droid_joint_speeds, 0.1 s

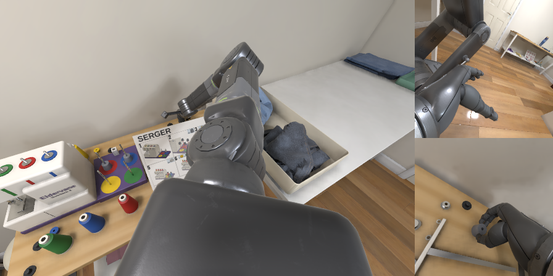R joints 63 92 -111 85 34 -30 100, 280 -686 792, -1 0 -100, 55 -84 0, 25, tips 15 26 125, 24 66 126, 7 66 126, -10 41 66, -21 39 60. L joints 1 21 -46 31 60 -90 -104, -83 334 553, -77 44 -47, 51 86 -3, 96, tips 15 12 123, 21 -106 124, 4 -106 125, -13 -107 122, -28 -104 102. Torso joints 343. Base. Head -77 49. Camera 11 -78 1432, 14 -64 -75, -98 -22 1

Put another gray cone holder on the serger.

[0.00, 0.00, 0.00, 0.00, 0.00, 0.00, 0.00, 0.89, 0.000, 0.113, -0.025, -0.008, -0.022, -0.017, -0.010, -0.056, -0.017, 0.000, 0.000, 0.000, 0.000, 0.000, 0.000, 0.00, 0.00, 0.00, 0.00, 0.00, 0.00, 0.00, 0.00, 0.000, 0.000, 0.000, 0.000, 0.000, 0.000, 0.000, 0.000, 0.000, 0.000, 0.000, 0.000, 0.000, 0.000, 0.000, 0.000, 0.000, 0.000, 0.00, 0.00, 0.00]
